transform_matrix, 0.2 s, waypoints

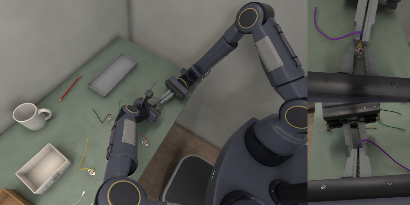R 494 -116 884, 30 93 -22, 95 -30 0, 2. L 501 -91 867, -14 -76 -63, -98 18 0, 15. Camera 359 269 1548, 21 -47 -86, -84 -53 8
right matrix: 0.068 0.953 0.296 0.494 0.212 -0.304 0.929 -0.116 0.975 0.000 -0.223 0.884; gripper: 0.002
left matrix: -0.118 -0.983 -0.140 0.501 -0.618 0.184 -0.765 -0.091 0.777 -0.004 -0.629 0.867; gripper: 0.015

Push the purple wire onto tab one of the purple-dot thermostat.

right matrix: 0.090 0.952 0.293 0.494 0.257 -0.306 0.916 -0.115 0.962 -0.007 -0.273 0.885; gripper: 0.000
left matrix: -0.117 -0.983 -0.142 0.501 -0.620 0.185 -0.763 -0.090 0.776 -0.001 -0.631 0.867; gripper: 0.000
